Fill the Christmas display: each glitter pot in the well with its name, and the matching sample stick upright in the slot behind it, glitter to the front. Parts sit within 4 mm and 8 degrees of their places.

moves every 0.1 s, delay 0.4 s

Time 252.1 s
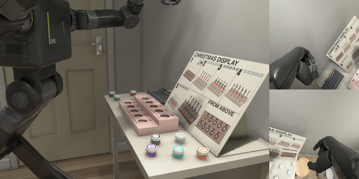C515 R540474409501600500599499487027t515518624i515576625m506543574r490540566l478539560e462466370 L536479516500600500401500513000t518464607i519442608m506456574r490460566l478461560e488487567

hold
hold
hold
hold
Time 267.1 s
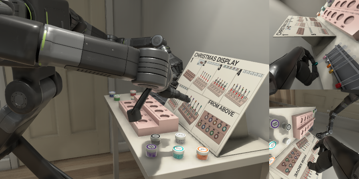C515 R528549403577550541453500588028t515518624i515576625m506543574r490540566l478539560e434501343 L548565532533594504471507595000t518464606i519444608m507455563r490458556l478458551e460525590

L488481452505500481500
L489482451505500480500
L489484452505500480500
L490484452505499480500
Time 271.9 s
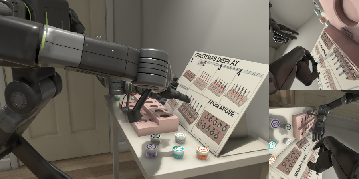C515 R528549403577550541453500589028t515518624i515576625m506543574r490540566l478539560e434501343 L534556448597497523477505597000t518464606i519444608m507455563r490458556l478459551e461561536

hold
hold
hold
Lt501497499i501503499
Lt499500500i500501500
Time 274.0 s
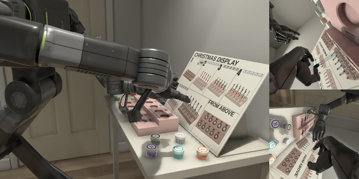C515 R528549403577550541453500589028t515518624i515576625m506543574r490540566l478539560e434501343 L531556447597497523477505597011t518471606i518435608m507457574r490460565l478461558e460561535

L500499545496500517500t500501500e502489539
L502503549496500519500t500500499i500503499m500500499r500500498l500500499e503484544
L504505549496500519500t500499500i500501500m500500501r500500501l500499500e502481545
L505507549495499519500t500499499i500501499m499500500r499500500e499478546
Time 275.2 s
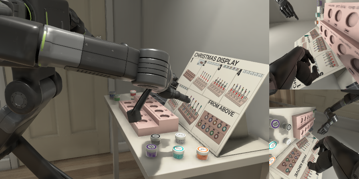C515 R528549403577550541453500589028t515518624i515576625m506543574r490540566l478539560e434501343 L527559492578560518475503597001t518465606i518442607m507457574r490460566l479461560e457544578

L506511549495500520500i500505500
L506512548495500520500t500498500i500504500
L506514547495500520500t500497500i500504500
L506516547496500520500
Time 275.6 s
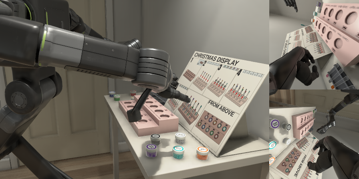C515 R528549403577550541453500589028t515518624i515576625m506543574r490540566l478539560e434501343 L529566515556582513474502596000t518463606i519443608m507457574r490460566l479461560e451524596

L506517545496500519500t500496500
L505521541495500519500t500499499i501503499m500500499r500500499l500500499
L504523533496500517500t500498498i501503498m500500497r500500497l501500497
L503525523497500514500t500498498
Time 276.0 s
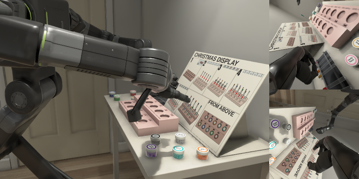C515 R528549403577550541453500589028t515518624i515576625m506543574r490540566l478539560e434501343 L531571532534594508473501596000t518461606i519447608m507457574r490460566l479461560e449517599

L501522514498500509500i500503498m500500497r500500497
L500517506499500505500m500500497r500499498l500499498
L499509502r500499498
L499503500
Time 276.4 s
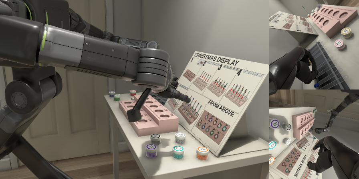C515 R528549403577550541453500589028t515518624i515576625m506543574r490540566l478539560e434501343 L532581550506600501473501596000t518460606i520448608m507457572r490460564l479461558e454521595

Lm500500499r500499499l500500499
hold
Lt500498499
hold
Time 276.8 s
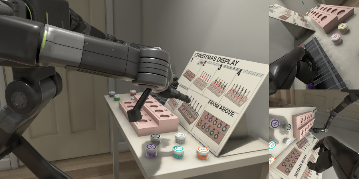C515 R528549403577550541453500589028t515518624i515576625m506543574r490540566l478539560e434501343 L532587553499600499473501596000t517460606i519449608m507457569r490459562l479460556e456524593

Li500502499
hold
L499499499t500499499
hold
hold
Li501501499
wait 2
L499503499i500502499
L499508499
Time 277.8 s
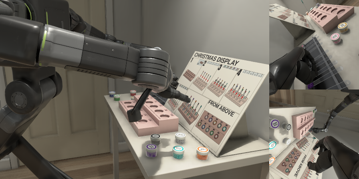C515 R528549403577550541453500589028t515518624i515576625m506543574r490540566l478539560e434501343 L532588553500600500473500596000t517460606i519449608m507457569r490459561l479460555e456524593

L499508499
L499505499
L501502500
L503501501
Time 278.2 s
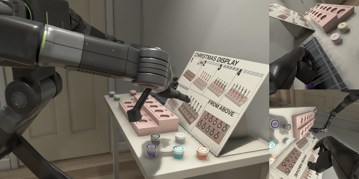C515 R528549403577550541453500589028t515518624i515576625m506543574r490540566l478539560e434501343 L532589552500600500473500596000t517460606i520449608m507457568r490459561l479460555e456525593

L508501503501500500500
L511501504t500497500
L511501503i500502500
L508500503
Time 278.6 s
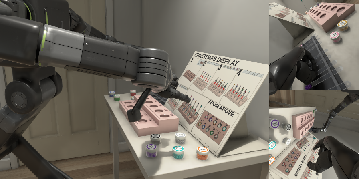C515 R528549403577550541453500589028t515518624i515576625m506543574r490540566l478539560e434501343 L533590552500600499473501596000t517461606i520449607m507457568r490459561l479460555e456525592

L505496503
L503492503
L509491503499500499500t501501499i500499499m500500501r500500501l500500501
L516493505498500499500t501506500i499492500m500500502r500500502l501501502
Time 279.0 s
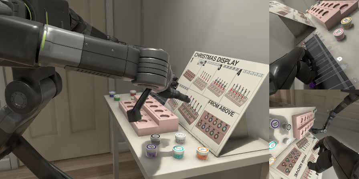C515 R528549403577550541453500589028t515518624i515576625m506543574r490540566l478539560e434501343 L537590553500600500473500596000t517460606i519449607m507457568r490459561l479460555e460526589

L522496506497500499500t500510500i498488500m499500505l501502503
L523499506496500499500i499489500m499500505r499500502
L520501504497500497500m500500502r499500502l500500502
L515503503498500496500t500502500m500500502
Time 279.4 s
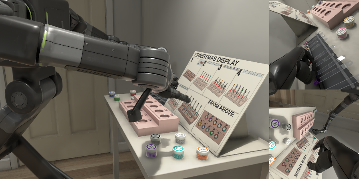C515 R528549403577550541453500589028t515518624i515576625m506543574r490540566l478539560e434501343 L540588555500600499473501596000t517461606i519448608m507457569r490459561l478460555e461526588

L507506502r500500502
L501508501l500500501
L499507500r500501501l500500501
L499504500r500501501
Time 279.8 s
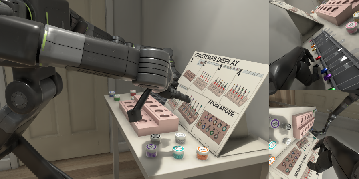C515 R529549403577550541453500589028t515518624i515576625m506543574r490540566l478539560e434501343 L549588557503600494473506596008t517470607i518436608m506457573r490459564l479462558e469527581

L499502500
hold
hold
hold
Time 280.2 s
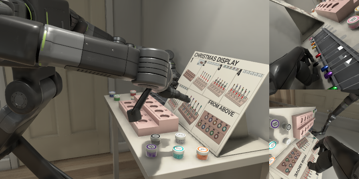C515 R528549403577550541453500589028t515518624i515576625m506543574r490540566l478539560e434501343 L550592557504600494473507596009t517470606i518436608m506457575r490459566l478461560e471528578

L498499500500500501500t500499500i499501500
L497498500t500496499i500503499m500500498r500500498l501499498
L497498499499500501500t500495500i500505500m500499500r501500500l501500500
Lr500500501
Li500504501r500500501l500500501
Lt500499500i500505500
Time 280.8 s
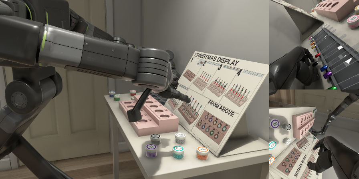C515 R528549403577550541453500589028t515518624i515576625m506543574r490540566l478539560e434501343 L550592557503600494473507596008t517470606i518436608m506457575r490460566l478461560e471528578

Lt500499500i501505500
Lt500502499i500501499
Lt501499498i501502498m500500499r500500498l500500499
Lt501495497i501504497m500500497r500500497l500500497
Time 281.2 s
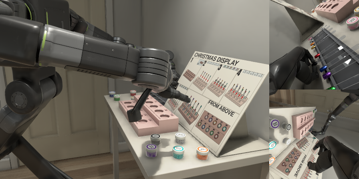C515 R528549403577550541453500589028t515518624i515576625m506543574r490540566l478539560e434501343 L550592557503600493473507596002t517465607i518441608m506456574r490460566l479461560e471528578

Lt501494497l501500497
Lt500494498i500505498m500500497r500500497
Lm500500497r500500497l501499497
Li501505498m500500497
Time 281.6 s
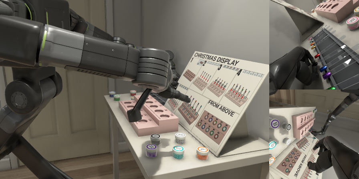C515 R528549403577550541453500589028t515518624i515576625m506543574r490540566l478539560e434501343 L550592557503600493473507596002t518466606i519443607m506456574r490460565l479461559e471528578

Lt501494498i501506498m500500497r500500497
L499498500m500500497r500500497l500500498
L499494500m500500497l500500498
L499488500i501506497m500500497r500499497l500500498
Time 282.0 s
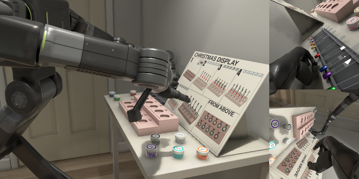C515 R528549403577550541453500589028t515518624i515576625m506543574r490540566l478539560e434501343 L550592557503600493473507596000t518465606i519444607m506456570r490460562l479461556e471528578

L499479499501500498500
L498471496502500495500t500496499i501504499m500499497l500499499e488489519
L496464488502500491500r499499499l500499499e480487526
L494463481503499487500t499501502i499500502m500501510r500501509l500501508
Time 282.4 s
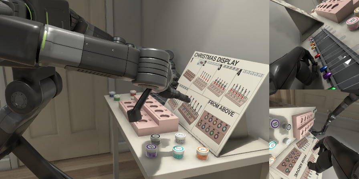C515 R528549403577550541453500589028t515518624i515576625m506543574r490540566l478539560e434501343 L550591557503600493473507596000t518463605i519446607m506456566r490460559l479460553e471527579

L495476485502500491500t499497501i499500501
L498489493500500496500
L500498499t500498499i500502499l500500502
Lt501497498i501505498m500499498r500499498l500500498
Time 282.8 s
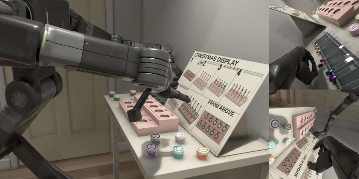C515 R528549403577550541453500589028t515518624i515576625m506543574r490540566l478539560e434501343 L549579554512599496474507596000t518460605i520449607m506455563r490459557l478459552e463523588

Lt501499498i501504498m500500497r500500497l501500497
Lm500500497
L496500500500501501500t500499499i500502499r500500498
L489505502501505504500t500501500i500498500r499500500
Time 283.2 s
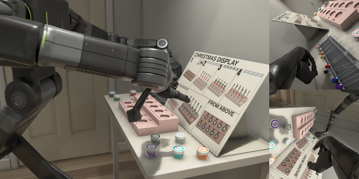C515 R528549403577550541453500589028t515518624i515576625m506543574r490540566l478539560e434501343 L549574551518598497474507596000t517459606i519448608m507457574r490460566l478461560e462522590

L481510504502509506500t500505501i499493500m500500502r500500502l500500502
L477513504502511508500t500507501i499490500
L477513504502510508500t500506500r500500502
L478513504502510508500t500503500m500500502r500500502l500500501
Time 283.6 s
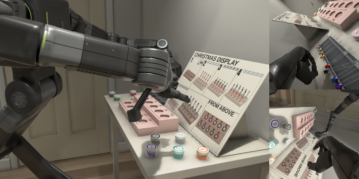C515 R528549403577550541453500589028t515518624i515576625m506543574r490540566l478539560e434501343 L548575551517599497475507596000t518460606i519449608m507457571r490460563l479461557e462522590

L481513504502509507500
L488515502
L495515500501502502500
L499509499
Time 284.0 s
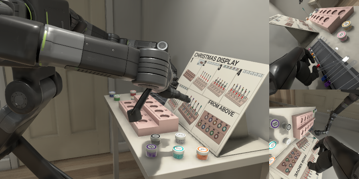C515 R528549403577550541453500589028t515518624i515576625m506543574r490540566l478539560e434501343 L540580553507600498487503599003t517466607i518440608m507457573r490460565l479461559e462523589

hold
hold
L499501501
L499505501
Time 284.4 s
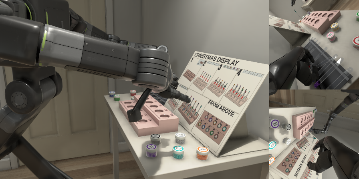C515 R528549403577550541453500589028t515518624i515576625m506543574r490540566l478539560e434501343 L534587554500600500495500600004t518467607i518439608m507457574r490460566l479461559e462525588

L499508501500499500500
L500507500
hold
L499500500
hold
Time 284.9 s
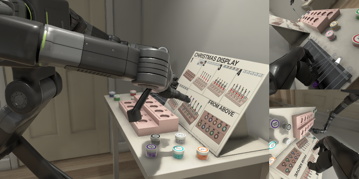C515 R528549403577550541453500589028t515518624i515576625m506543574r490540566l478539560e434501343 L535589554500600500495500600004t518467607i518439608m507457574r490460566l479461559e463526587

Lt500495500i500505500
hold
Li500505500
Lt500501500
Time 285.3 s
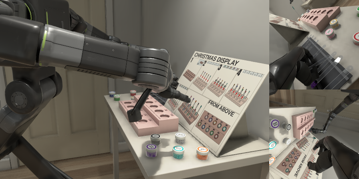C515 R528549403577550541453500589028t515518624i515576625m506543574r490540566l478539560e434501343 L535590554500600500494500600004t518467606i518439608m507457574r490460566l479461559e463526587

Lt500501498i500503498r500500499
Lt501499497i501504497m500500497r500500497l500500497
L499498500l501500497
L499496500t501496499i501503499m500500497r500500497
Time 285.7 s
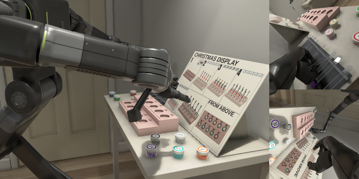C515 R528549403577550541453500589028t515518624i515576625m506543574r490540566l478539560e434501343 L535590554500600500494500600000t517464607i518442609m507457574r490460566l479461559e463526587

L499493500m500500497r500500497l501499498
L499489500m500500497r500500497l500500498
L499487500t500496498m500500497r500500497l500500498
L499485500i500504498m500500497r500500497l500500498
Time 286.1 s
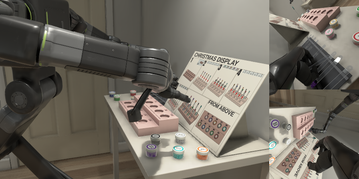C515 R528549403577550541453500589028t515518624i515576625m506543574r490540566l478539560e434501343 L535590554500600500494500600000t518465606i519444607m507457571r490460564l479461557e463526587

L499485499
L499485500t500496498m500500497r500499498l500499498
L499488500
L499491500
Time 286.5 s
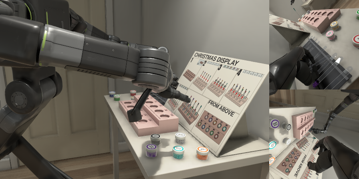C515 R528549403577550541453500589028t515518624i515576625m506543574r490540566l478539560e434501343 L535586554500600500494500600000t518465606i519443608m507457568r491460560l479461555e462525588

L499495500m500499499r499498499l500499499
L500497500
hold
hold
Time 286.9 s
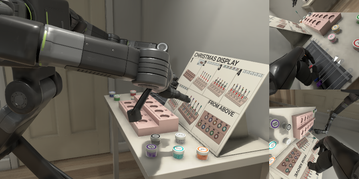C515 R528549403577550541453500589028t515518624i515576625m506543574r490540566l478539560e434501343 L535581554500600500494500600000t518465606i518443608m507457565r491459558l479460552e462523589

hold
L497494498499502499500
L495487496498505497500
L491479491496509495500e494491509
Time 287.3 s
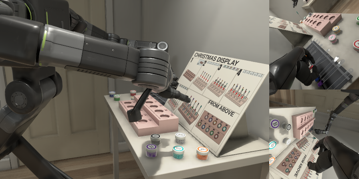C515 R528549403577550541453500589028t515518624i515576625m506543574r490540566l478539560e434501343 L535580554500600500494500600000t518465606i518443608m507456564r490458557l478459552e462523589

L487474486495512493500
L483473480494514492500
L481474476494515491500
L479477474494516491500
L478479472493516492500
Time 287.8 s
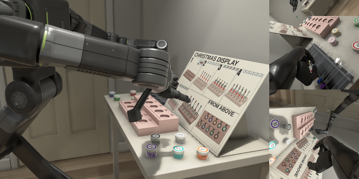C515 R528549403577550541453500588028t515518624i515576625m506543574r490540566l478539560e434501343 L533576552504600497501503600000t518465606i518443608m507456564r490458557l478459552e461521591

L477480472493515492500
L477481471493515492500
L477481472493516491500
L477482471493516491500
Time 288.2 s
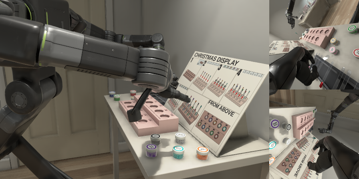C515 R528549403577550541453500589028t515518624i515576625m506543574r490540566l478539560e434501343 L526566542515598487523509597000t518465606i518443608m507456564r490458557l478459552e456519595

L478482471494516492500
L478482471494516492500
L478482471493516491500e502501498
L478483472493515491500e503501497
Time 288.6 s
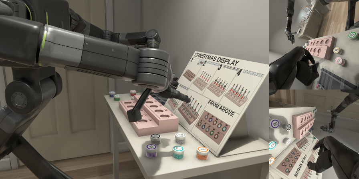C515 R528549403577550541453500588028t515518624i515576625m506543574r490540566l478539560e434501343 L518558530522594474545514588000t518465606i518443608m507456564r490458557l478459552e453518597

L478483471493515492500e506503495
L478484471494516492500
L477484470494516491500
L479483471493515491500
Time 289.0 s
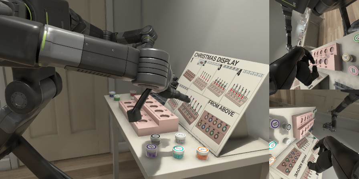C515 R528549403577550541453500589028t515518624i515576625m506543574r490540566l478539560e434501343 L509550517527588460566514574000t518465606i518443608m507456564r490458557l478459552e453519596

L480483470493515492500
L482483471494516492500
L489485474494514492500
L496487479495513493500
